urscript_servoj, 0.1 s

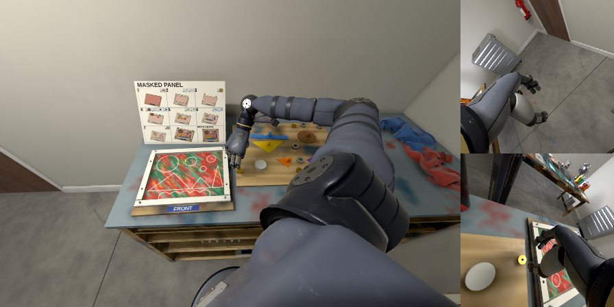R joints 28 79 -43 98 116 -81 -98, 370 -387 964, 0 0 -100, -29 96 0, 38, tips 15 20 124, 23 73 126, 6 73 126, -10 40 66, -21 39 60. L joints 99 69 -84 104 67 -90 64, 541 402 1184, -7 -3 -100, -85 -52 7, 52, tips 15 -13 124, 24 -80 125, 6 -80 125, -10 -40 66, -21 -40 59. Torso joints 789. Base. Head -46 49. Camera 103 -57 1497, 46 -47 -75, -72 -69 0
servoj([0.4935, 1.3770, -0.7432, 1.7138, 2.0178, -1.4112, -1.7138]) # right
rq_move(154) # right
set_thumb([0.015, 0.020, 0.124]) # right
set_index([0.023, 0.073, 0.126]) # right
set_middle([0.006, 0.073, 0.126]) # right
set_ring([-0.010, 0.040, 0.066]) # right
set_little([-0.021, 0.039, 0.060]) # right
servoj([1.7248, 1.2127, -1.4592, 1.8188, 1.1645, -1.5689, 1.1090]) # left
rq_move(118) # left
set_thumb([0.015, -0.013, 0.124]) # left
set_index([0.024, -0.080, 0.125]) # left
set_middle([0.006, -0.080, 0.125]) # left
set_ring([-0.010, -0.040, 0.066]) # left
set_little([-0.021, -0.040, 0.059]) # left
set_torso([0.789])
set_base([0.000, 0.000, 0.0000])
set_head([-0.8024, 0.8549])

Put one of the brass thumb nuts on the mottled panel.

servoj([0.4649, 1.3697, -0.7539, 1.6870, 2.0083, -1.3794, -1.7451]) # right
set_thumb([0.015, 0.020, 0.125]) # right
set_middle([0.006, 0.073, 0.125]) # right
set_ring([-0.010, 0.040, 0.065]) # right
set_index([0.024, -0.081, 0.125]) # left
set_ring([-0.010, -0.040, 0.065]) # left
set_head([-0.8004, 0.8549])
